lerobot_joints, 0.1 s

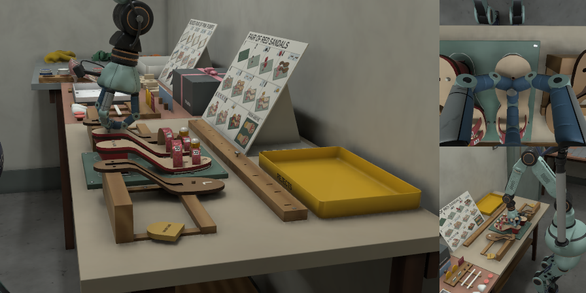R joints -11 26 127 2 33 -50, 300 75 79, -23 0 -97, 48 87 -12, 0, tips 0 -8 130, 7 4 128, -6 4 130. Torso joints 280. Base. Camera 191 -1159 377, 27 92 -27, 96 -28 1
{"j1.pos": -11.2, "j2.pos": 26.2, "j3.pos": 127.0, "j4.pos": 1.9, "j5.pos": 32.6, "j6.pos": -50.5, "grip.pos": 0, "thumb_x.pos": 0.0, "thumb_y.pos": -7.9, "thumb_z.pos": 130.2, "index_x.pos": 6.7, "index_y.pos": 4.2, "index_z.pos": 128.5, "middle_x.pos": -6.3, "middle_y.pos": 3.5, "middle_z.pos": 129.7, "t1.pos": 280.4, "forward.pos": 0.0, "left.pos": 0.0, "turn_left.pos": 0.0}

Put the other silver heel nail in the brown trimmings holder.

{"j1.pos": -10.5, "j2.pos": 25.6, "j3.pos": 122.8, "j4.pos": 1.4, "j5.pos": 38.4, "j6.pos": -54.8, "grip.pos": 13, "thumb_x.pos": 0.0, "thumb_y.pos": 11.1, "thumb_z.pos": 114.1, "index_x.pos": -16.2, "index_y.pos": -9.5, "index_z.pos": 101.2, "middle_x.pos": 18.7, "middle_y.pos": -10.4, "middle_z.pos": 98.6, "t1.pos": 280.4, "forward.pos": 0.0, "left.pos": 0.0, "turn_left.pos": 0.0}
